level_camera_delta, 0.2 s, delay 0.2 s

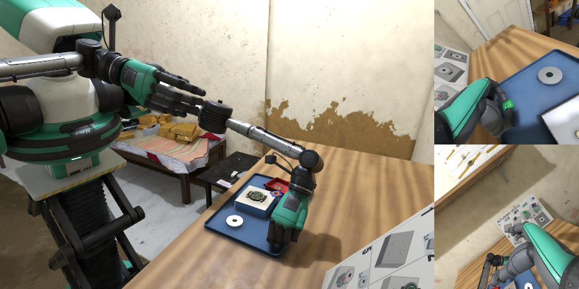R -57 103 540, 87 35 34, 34 6 -94, 96, tips 15 -12 123, 21 106 124, 4 106 125, -13 107 122, -28 104 102. L 140 500 535, -11 99 9, 56 -1 83, 7, tips 18 -30 107, 18 -60 108, 6 -43 74, -10 -40 66, -21 -39 59. Base. Camera 502, -1 39 92, 100 3 0

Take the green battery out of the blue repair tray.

R500500500 L500495500500500500493t500496498i501504498m500500495r500500495l500500496 B500500500
